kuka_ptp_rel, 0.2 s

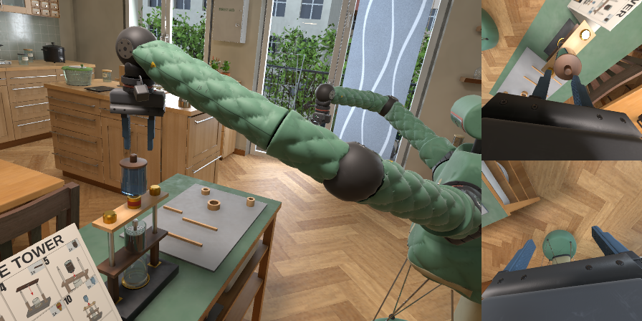R joints 115 49 -94 115 -69 97 -114, 658 -186 260, 0 0 -100, 0 -100 0, 110. L joints 131 56 -116 49 100 -110 -63, 791 799 412, 0 0 -100, 79 61 0, 40. Torso joints 451. Base. Camera 245 1307 660, 45 -82 -35, -86 -51 10

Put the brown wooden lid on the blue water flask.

R: PTP_REL {A1 -0.01, A2 -0.07, A3 -0.01, A4 -0.04, A5 0.00, A6 0.01, A7 0.02}
L: PTP_REL {A1 1.90, A2 2.34, A3 1.25, A4 8.13, A5 0.59, A6 -1.21, A7 6.34}
